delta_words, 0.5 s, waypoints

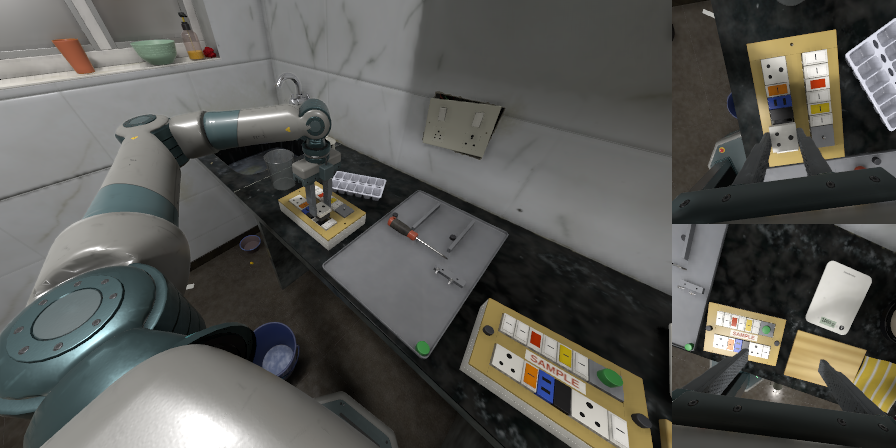R 531 298 31, 0 100 0, 84 0 -55, 128. L -48 448 519, 0 100 0, 72 0 69, 45. Base. Camera 1387, 0 71 71, 100 0 0

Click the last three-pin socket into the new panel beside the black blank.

R right 0 L right 1 down 25 close 10 B500500500
